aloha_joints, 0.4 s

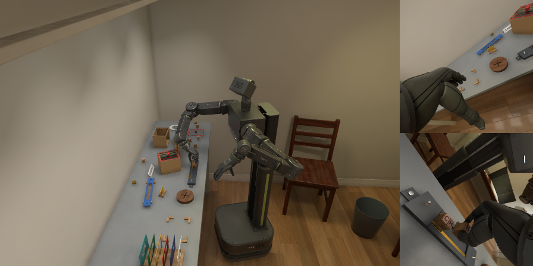R joints 83 27 -103 93 125 -66 -117, 406 2 931, 10 33 -94, -96 27 0, 8, tips 13 24 104, 13 53 105, 6 37 57, -8 35 51, -18 34 46. L joints -64 59 94 137 89 -82 17, 302 422 1128, 0 0 -100, -100 0 0, 81, tips 13 10 103, 18 -89 104, 3 -90 105, -11 -90 102, -24 -88 86. Torso joints 764. Base. Camera 626 1552 2079, -15 -85 -50, -98 18 -2
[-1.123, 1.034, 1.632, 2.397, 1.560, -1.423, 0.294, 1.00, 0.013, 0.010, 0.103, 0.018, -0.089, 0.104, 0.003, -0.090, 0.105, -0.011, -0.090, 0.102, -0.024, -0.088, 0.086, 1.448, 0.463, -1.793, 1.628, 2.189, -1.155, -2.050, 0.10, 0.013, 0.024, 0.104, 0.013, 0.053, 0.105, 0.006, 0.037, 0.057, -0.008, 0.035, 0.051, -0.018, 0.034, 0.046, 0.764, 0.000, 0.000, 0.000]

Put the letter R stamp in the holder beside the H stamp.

[-1.123, 1.033, 1.633, 2.398, 1.560, -1.423, 0.293, 1.00, 0.013, 0.010, 0.103, 0.018, -0.089, 0.104, 0.003, -0.090, 0.105, -0.011, -0.090, 0.102, -0.024, -0.088, 0.086, 1.391, 0.444, -1.809, 1.583, 2.150, -1.142, -2.081, 0.00, 0.014, 0.031, 0.102, 0.014, 0.046, 0.103, 0.006, 0.038, 0.053, -0.009, 0.035, 0.048, -0.018, 0.035, 0.043, 0.764, 0.000, 0.000, 0.000]
